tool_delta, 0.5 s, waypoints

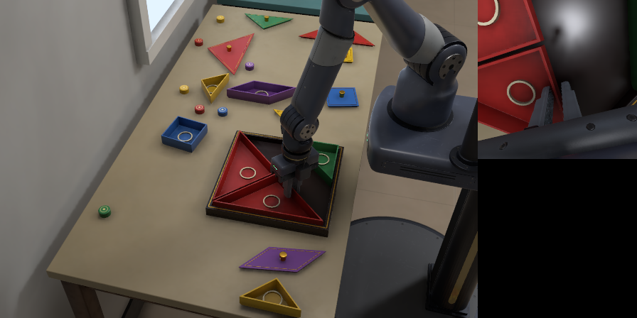R 114 1041 989, -3 100 0, 86 3 51, 15. Base. Camera 1075, -1 68 73, 100 2 0

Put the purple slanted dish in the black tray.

R529509460500500494500 B500500500
